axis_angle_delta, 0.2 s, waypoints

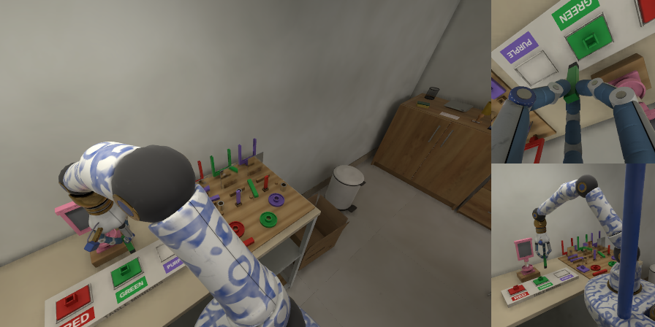R 499 198 1039, 0 -1 -100, 87 49 0, 8, tips 0 -12 147, 10 6 146, -11 6 147. Base. Camera 9 102 1618, 62 -45 -65, -59 -81 0

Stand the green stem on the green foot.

position: -0.1 3.4 -1.1; rotation: 0.92 -0.37 0.10 0.4; gripper: 0.0; thumb: 0.0 0.8 -0.3; index: -0.8 -0.5 -0.4; middle: 0.9 -0.8 -0.6
base: 0.0 0.0 0.0
